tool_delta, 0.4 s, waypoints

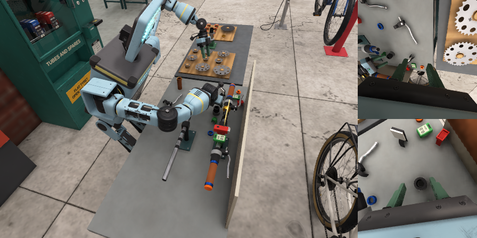R 178 899 986, 27 86 43, 84 0 -54, 62. L 146 762 1345, 16 89 -43, 63 24 73, 49. Base. Camera 987, -5 72 69, 100 6 0

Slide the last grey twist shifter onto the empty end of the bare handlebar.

R488506521 L500500500 B500500500
